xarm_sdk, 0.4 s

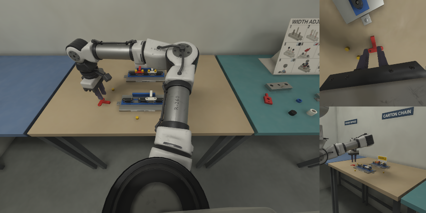R 695 254 54, 0 1 -100, -98 22 0, 24. Camera 245 -5 505, 62 -4 -78, -6 -100 0
arm.set_servo_cartesian([695.2, 254.4, 53.8, 179.9, 0.5, -102.7])
arm.set_gripper_position(184)

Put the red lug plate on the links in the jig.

arm.set_servo_cartesian([688.6, 250.0, 31.7, 179.9, 0.5, -102.6])
